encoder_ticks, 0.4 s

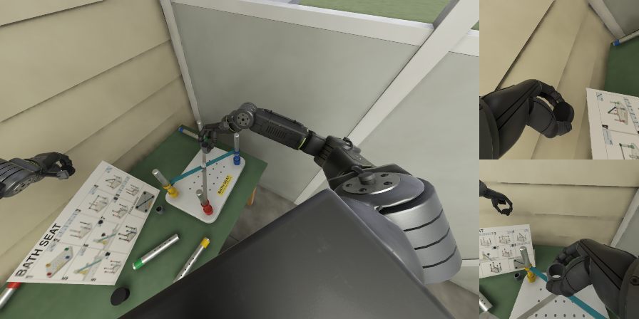R joints 34 46 -41 105 73 -52 31, 519 -110 363, -18 59 -78, 96 29 0, 27, tips 12 16 104, 20 55 105, 5 57 105, -8 36 47, -18 35 43. L joints 87 56 -107 85 45 -35 47, 651 345 361, 21 18 -96, -97 15 -18, 32, tips 12 -16 104, 20 -61 105, 5 -61 105, -9 -36 47, -18 -35 43. Torso joints 835. Base. Camera 119 -36 833, 49 -28 -82, -49 -87 0
2436,2566,1586,3237,2875,1460,2401,27,12,16,104,20,55,105,5,57,105,-8,36,47,-18,35,43,3037,2686,831,3014,2558,1649,2578,32,12,-16,104,20,-61,105,5,-61,105,-9,-36,47,-18,-35,43,835,0,0,2048

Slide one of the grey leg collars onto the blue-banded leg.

2435,2567,1586,3242,2872,1460,2405,12,13,31,101,19,49,104,5,50,103,-8,36,46,-18,34,43,3037,2689,832,3017,2557,1649,2579,17,15,-46,94,18,-46,101,5,-47,100,-9,-35,47,-18,-35,42,835,50,-84,2009
